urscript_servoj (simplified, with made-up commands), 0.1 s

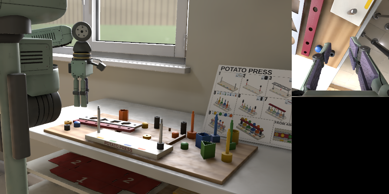R joints -97 105 63 128 61 100 22, 514 156 940, 0 -1 -100, -85 -52 0, 38. Torso joints 573. Base. Camera -202 -748 1184, 75 63 -19, 65 -76 3
servoj([-1.6941, 1.8323, 1.0964, 2.2282, 1.0608, 1.7534, 0.3770])
rq_move(173)
set_torso([0.573])
set_base([0.000, 0.000, 0.0000])

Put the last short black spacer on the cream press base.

servoj([-1.7925, 1.8088, 1.1727, 2.2100, 1.1386, 1.7280, 0.4804])
set_torso([0.572])
